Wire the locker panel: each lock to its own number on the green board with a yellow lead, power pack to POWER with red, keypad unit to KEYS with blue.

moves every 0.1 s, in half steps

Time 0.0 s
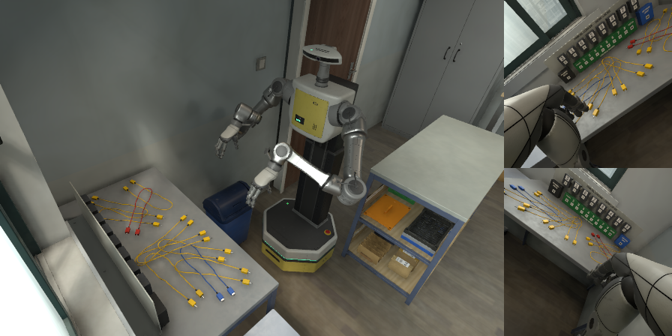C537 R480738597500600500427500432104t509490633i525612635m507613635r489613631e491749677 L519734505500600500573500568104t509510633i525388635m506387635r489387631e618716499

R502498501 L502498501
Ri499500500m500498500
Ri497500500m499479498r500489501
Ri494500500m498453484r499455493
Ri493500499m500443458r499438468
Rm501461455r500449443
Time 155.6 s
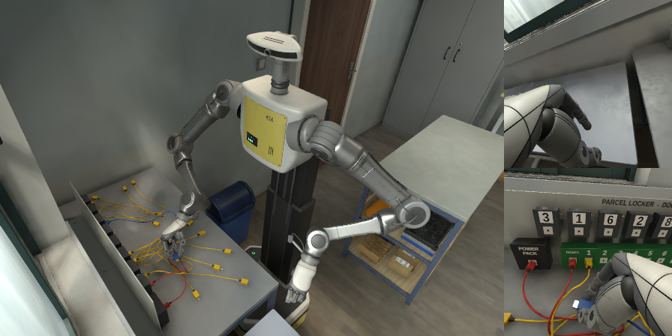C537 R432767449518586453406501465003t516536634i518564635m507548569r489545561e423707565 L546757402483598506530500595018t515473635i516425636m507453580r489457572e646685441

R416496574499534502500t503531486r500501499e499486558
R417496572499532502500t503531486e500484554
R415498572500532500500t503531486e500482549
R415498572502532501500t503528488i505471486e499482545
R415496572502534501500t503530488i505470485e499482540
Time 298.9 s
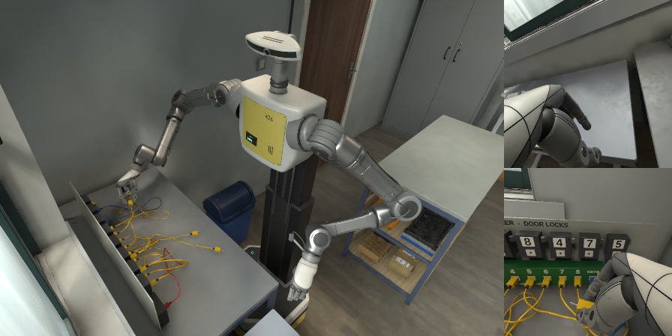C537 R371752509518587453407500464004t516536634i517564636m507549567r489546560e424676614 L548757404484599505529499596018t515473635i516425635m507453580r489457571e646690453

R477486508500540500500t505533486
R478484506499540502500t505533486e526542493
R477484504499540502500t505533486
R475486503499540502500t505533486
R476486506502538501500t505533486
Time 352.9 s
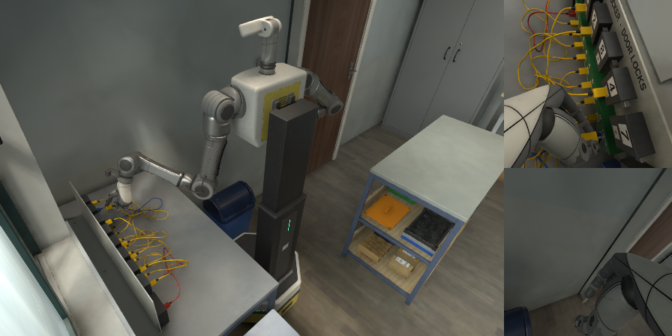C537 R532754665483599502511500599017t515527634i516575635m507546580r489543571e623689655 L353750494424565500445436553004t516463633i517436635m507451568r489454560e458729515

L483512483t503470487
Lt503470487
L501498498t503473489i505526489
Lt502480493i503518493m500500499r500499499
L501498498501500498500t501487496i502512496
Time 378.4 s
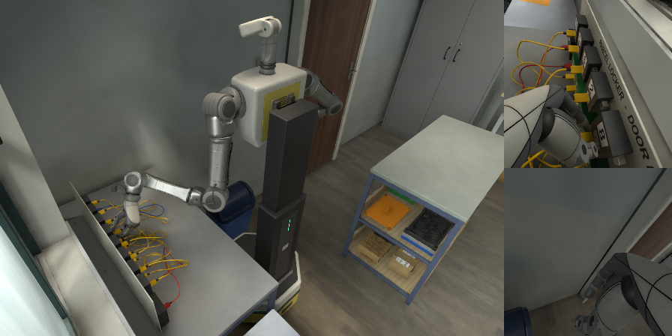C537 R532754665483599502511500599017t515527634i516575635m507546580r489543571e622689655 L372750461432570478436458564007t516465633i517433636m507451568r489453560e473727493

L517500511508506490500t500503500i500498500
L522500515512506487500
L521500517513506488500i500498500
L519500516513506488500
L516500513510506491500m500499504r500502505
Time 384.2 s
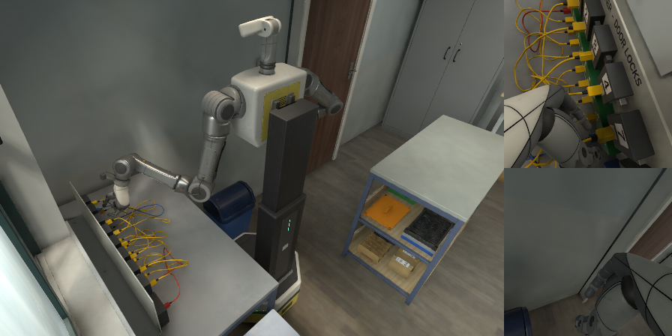C537 R532754665483599502511500599017t515527634i516575635m507546580r489544571e623689655 L352751494427568505445436553016t515472634i516427636m507453580r489456571e456728510

Lt501493500i500509500
Li500506500
Lt501495500i501506500
Lt501496500
Lt501496500
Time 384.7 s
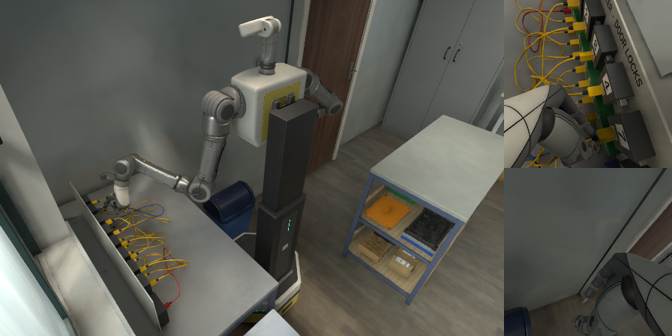C537 R532754665483599502511500599017t515527634i516575635m507546580r489543571e623689655 L352751494427568505445436553003t516464634i517437636m507453580r489456571e456728509

Lt500496499i500505499
L497498497t501489497i502512496m500500497r500500497
L494498493t500499500i500499500m499500500r500501500
L491500490m500500501r500500501
L488502487
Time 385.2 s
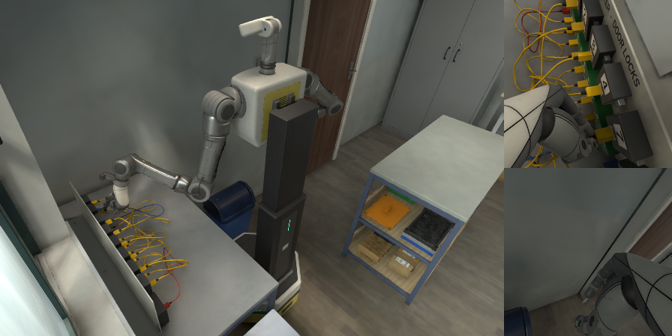C537 R532754665483599502511500599017t515527634i516575635m507546580r489543571e623689655 L351751494427568505445436553000t517460634i518440635m506453579r489457571e455728509

L486502486i500497501
L483502483500500500500
Lt500500501
Li500498500
L491502490
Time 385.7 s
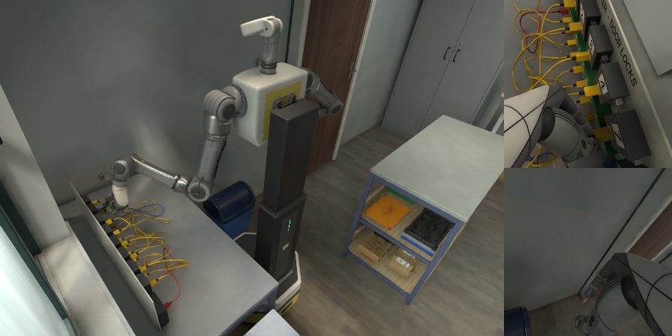C537 R533754665483598501511500599017t515527634i516575635m507546580r489544571e623689655 L351751493427568506445436554000t517460634i517438636m507453580r489456572e454728509

L496502494
L501502496t500501500
L504502500
Le503500497
Li500501500
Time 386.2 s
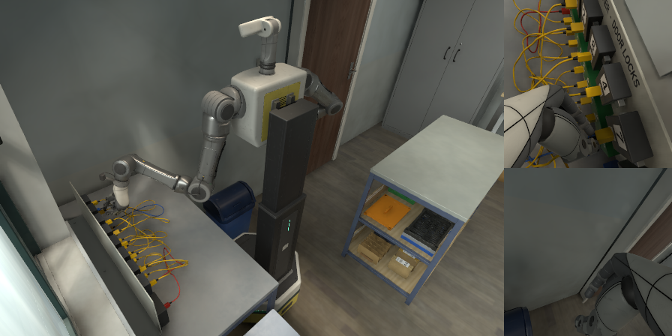C537 R532754665483599502511500599017t515527634i516575635m507546580r489544571e622689655 L351751493427568506445436554001t516462635i517437635m507453580r489456572e455728509

hold
Lt500499499
L501500498t500500499i500499500
L502500501t499504499i499495500
L506498502t499509500i499492500
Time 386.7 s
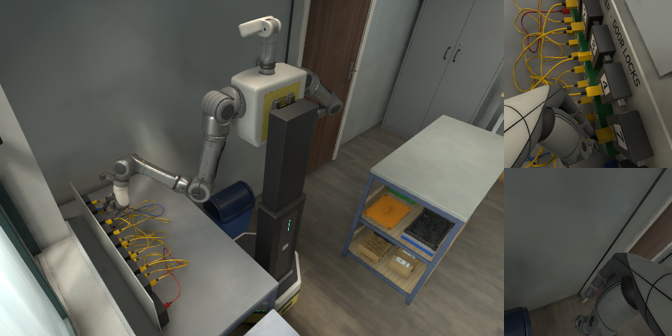C537 R532754665483599502511500599017t515527634i516575635m507546580r489543571e623689655 L352752494427568505445436553004t516464634i517435635m507453580r489456572e455728509

Lt498510500i499491500
L504494500t499506500
L514476501497500497500t500502500
L529454503492500493500i500499500
L537452504485498490500
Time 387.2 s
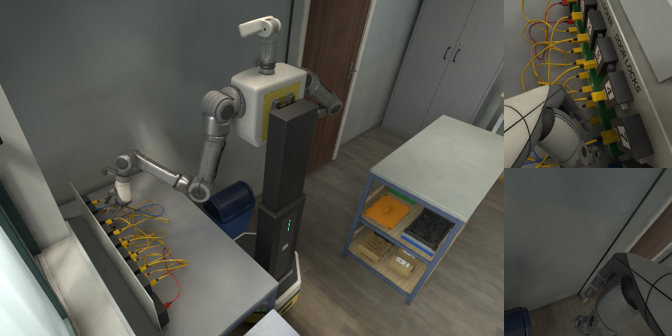C537 R532754665483599502511500599017t515527634i516575635m507546580r489543571e623689655 L356745494429571503443440556015t515472634i516428635m507453580r489456572e456728510

L535464503477496487500
L530486501473494487500
L524504499470492488500e501502524
L520514497470492490500e508504540
L517522500470494490500e511506543
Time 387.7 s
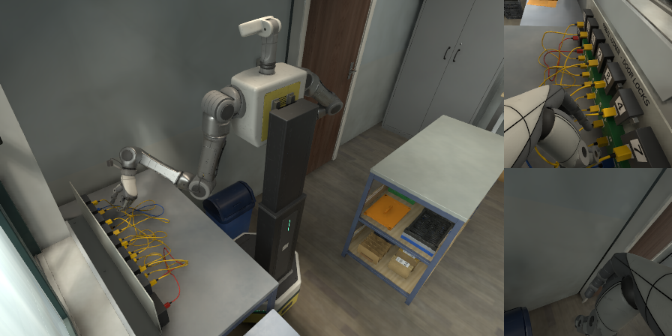C537 R532754665483599502511500599017t515527634i516575635m507546580r489544571e623689655 L363745494437575480434462565015t515472634i517428635m507453580r489456572e456729514

L512548498473496491500e517506548
L503574497477496493500e516504536
L497588497484498496500
L491590494490498498500
L483576489
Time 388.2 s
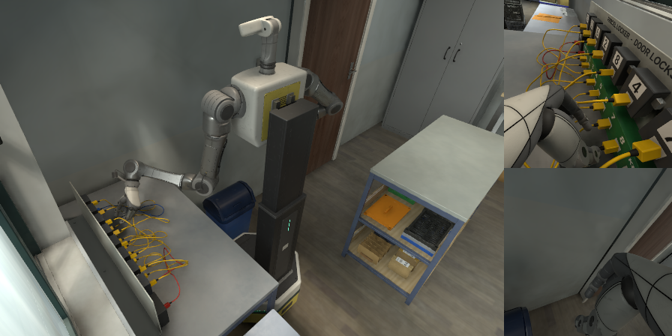C537 R532754665483599502511500599017t515527634i516575635m507546580r489543571e623689655 L363765492442574467431476568015t515472634i517428635m507453580r489456572e459730521

L477560487
L477544487500500500500
L482532491
L490516494
hold
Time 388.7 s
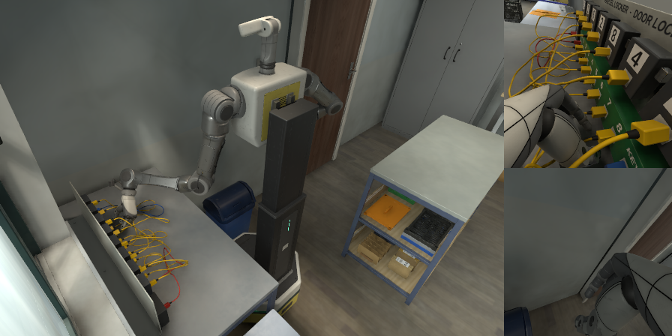C537 R532754665483599502511500599017t515527634i516575635m507546580r489543571e623689655 L358774490442574466430476568015t515472634i517428635m507453580r489456572e454729521

hold
hold
L501498498t500498500i500502500
L501498498502502501500t501495500i500505500
Lt501492500i500508500
Lt501491500i500505500
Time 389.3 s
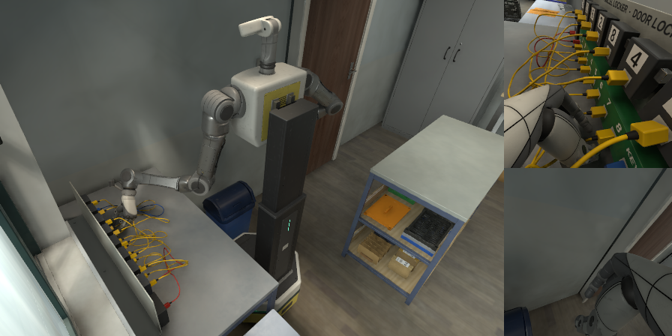C537 R532754665483599502511500599017t515527634i516575635m507546580r489543571e623689655 L358773490441574467431476568008t516467634i517433636m507453580r489456572e454729520

Lt501497500i501505500
Lt500497500i500504500
L498500495t500494498i501509497m500500499r500500499
L496500494t500501500i500501500m500501500
L493500491t500498500i500502500
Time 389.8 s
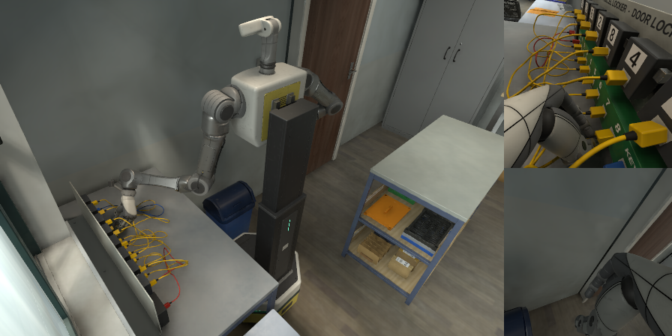C537 R532754665483599502511500599017t515527634i516575635m507546580r489543571e623689655 L357773490441574467431476568000t517461634i518440635m507453580r489456571e454729520

L490500487t501487496i502512496m500500498r500500498
L486500486t502477491i504522490m500500496r500500497e486496488
L485500483t502476490i504523489r500500497
L485502483t501482493i503518492m500500497r500500497
Lt501485495i502516494m500500497r500500497
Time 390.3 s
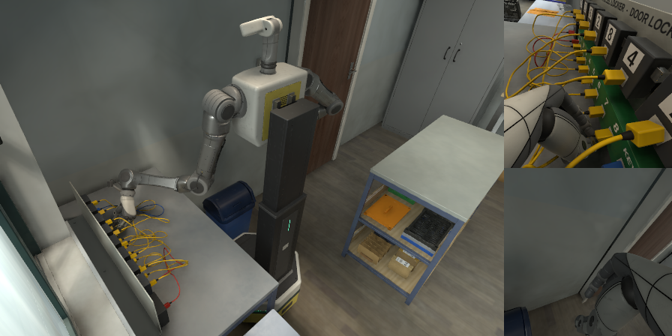C537 R533754665483598501511500599017t515527634i516575635m507546580r489544571e623689655 L357774489442575468431476568000t517459633i519442635m507453576r489456568e453728519

L491500490t501487496i502513495m500500497r500500497
L496500494t501489497i502511496m500500497r500499497
L501500498t500491498i501508497m500500497r500499497
L503500499t500494498i501506498m500500497r500499497
L503500499t500495499i501504499m500499497r500499498
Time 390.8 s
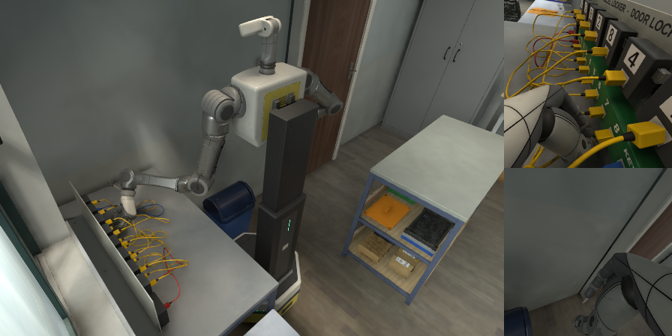C537 R532754665483599502511500599017t515527634i516575635m507546580r489543571e622689655 L357773489441574468431475568000t517460634i518441635m507453571r489455562e454729519

Lt500497499i500503499m500499499r500499500
Lt500497499i500502499m500500502r500500502
Lt500498499m500501503r500501504
Li500501500m500500502
Lt500501500i500498500m500500502r500501503
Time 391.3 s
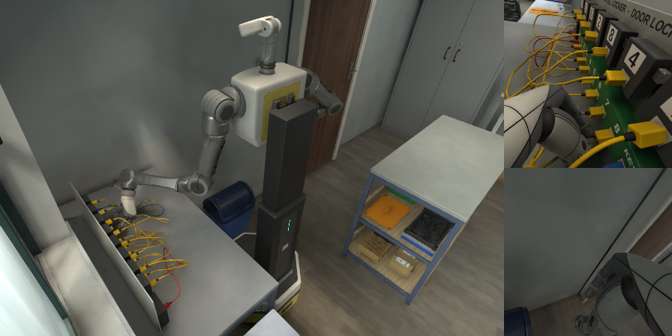C537 R532754665483599502511500599017t515527634i516575635m507546580r489544571e623689655 L357773490441574467431476568000t517461634i518441635m507453573r489455565e454729519

L502500501t499507500i499491500m500500506r500501504
Lt498510500i498487500r500501506
L504496500t499509500m499500505
L515478506i499494500
L527458513
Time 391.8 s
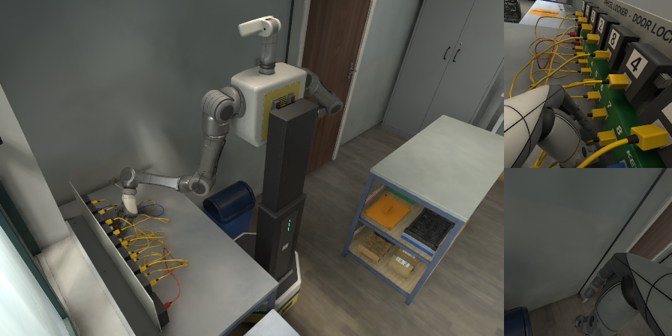C537 R532754665483599502511500599017t515527634i516575635m507546580r489544571e623689655 L359772490441574468431476568014t515471634i516428635m507453580r489457571e455729520

L531436514504504501500
L529418514508512501500e531506493
L524404510513518501500e526504484
L519400512515524500500e516502483
L516414524514530497500e512500487
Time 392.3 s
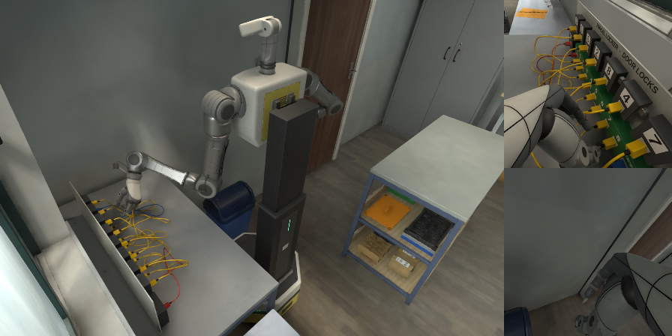C537 R532754665483599502511500599017t515527634i516575635m507546580r489543571e623689655 L366748496438576484442468575015t515471634i516428635m506453580r489457572e463730518

L516434541509536493500e510502491
L515458553504538491500e510502496
L514476562501538492500e512502496
L513484564499538491500e513500499
L514484566499538493500e511500500
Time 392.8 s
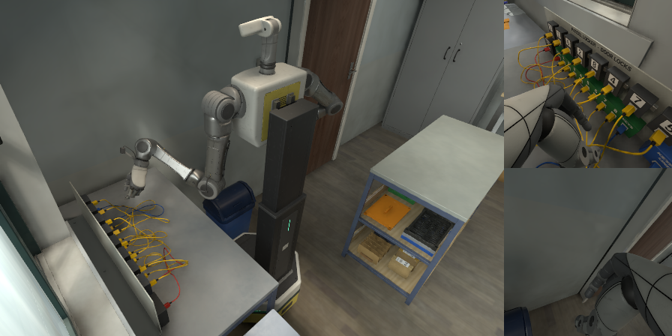C537 R532754665483599502511500599017t515527634i516575635m507546580r489543571e622689655 L370740512442581506468470590015t515471634i516428635m506453580r489457572e466730517

L514486566497538492500e507500499
L513486565497538492500e503500499
L513486565497538492500e498500499
L513486565497538492500e496500500
L513486565497538492500e494500500
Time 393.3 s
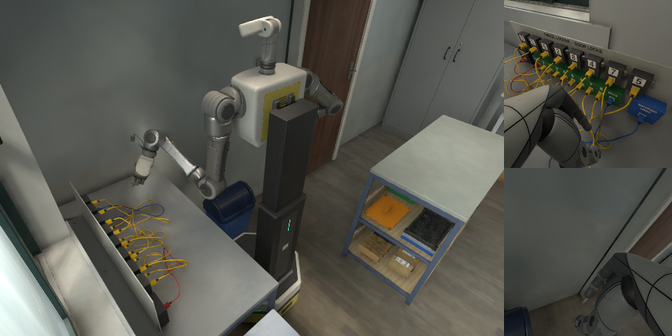C537 R532754665483599502511500599017t515527634i516575635m507546580r489544571e623689655 L374736531453586521498475597015t515471634i516428635m506453580r489457572e467731517

L513484565497538492500e490498503
L513486565496536494500e488498504
L513486565496536494500e485498505
L511488554496530494500
L507492537497522497500
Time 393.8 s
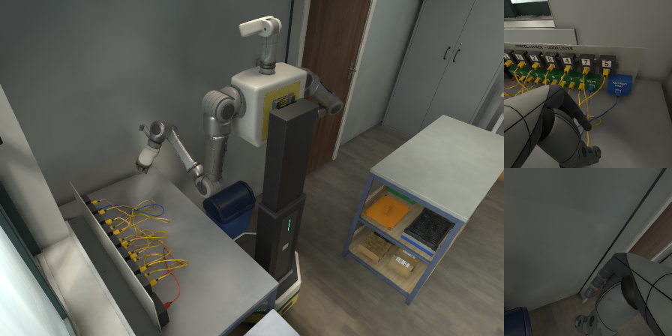C537 R532754665483599502511500599017t515527634i516575635m507546580r489544571e623689655 L377733547466589529526479594015t515471634i516428635m506453580r489457572e463730518

L503496519499512497500
hold
hold
L501500496502500501500
hold
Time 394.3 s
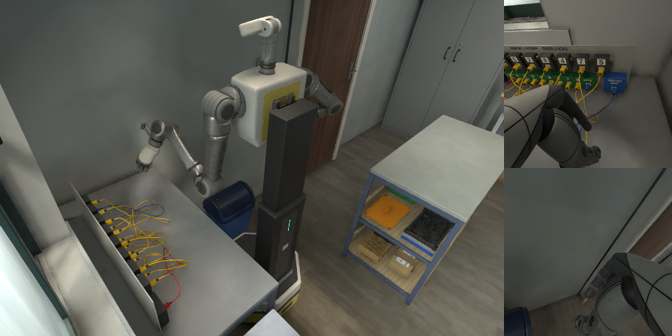C537 R532754665483599502511500599017t515527634i516575635m507546580r489543571e623689655 L377733549467589530529479593015t515471634i516428635m506453580r489457572e463730518

hold
L499498497
hold
hold
hold
hold
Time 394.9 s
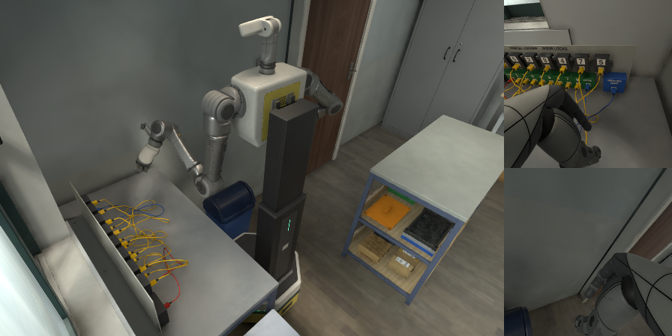C537 R532754665483599502511500599017t515527634i516575635m507546580r489544571e623689655 L377733549467589531529479593015t515471634i516428635m506453580r489457572e463730518

hold
hold
hold
hold
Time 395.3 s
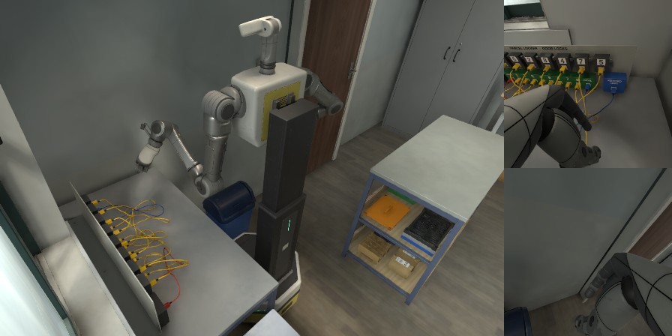C537 R532754665483599502511500599017t515527634i516575635m507546580r489543571e623689655 L377733549467589531529479593015t515471634i516428635m506453580r489457572e463730518

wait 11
Li501500500
hold
Li500500501
hold
Li499500500
done
